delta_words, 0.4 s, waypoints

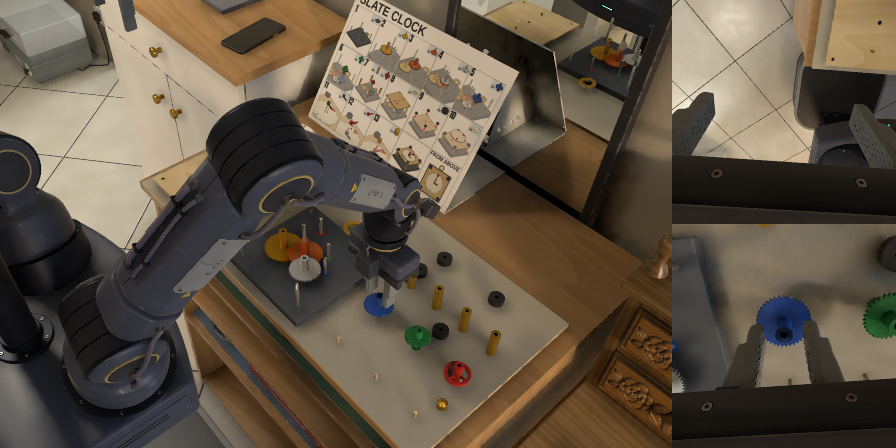R 80 848 676, 0 100 -1, 65 0 -76, 30. L -391 576 1095, 0 100 0, 65 0 -76, 110. Base. Camera 914, 1 71 70, 100 -1 0

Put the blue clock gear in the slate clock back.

R down 12 near 1 tipaway 0 L right 0 tipaway 0 B500500500
